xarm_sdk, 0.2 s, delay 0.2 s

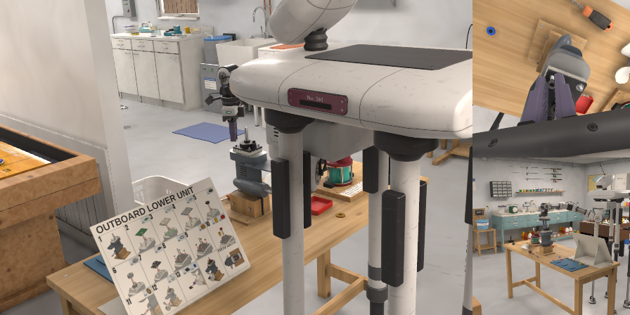R 787 -258 299, 0 0 -100, 62 -78 0, 11. Base. Camera -610 892 858, 73 -60 -33, -65 -75 -7
arm.set_servo_cartesian([786.9, -258.2, 298.9, 180.0, -0.1, 38.4])
arm.set_gripper_position(82)
base.move(0.0, 0.0, 0.0)

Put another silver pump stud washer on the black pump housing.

arm.set_servo_cartesian([784.6, -259.2, 291.2, 179.8, -0.1, 38.5])
arm.set_gripper_position(67)
base.move(-0.1, -0.2, 0.0)
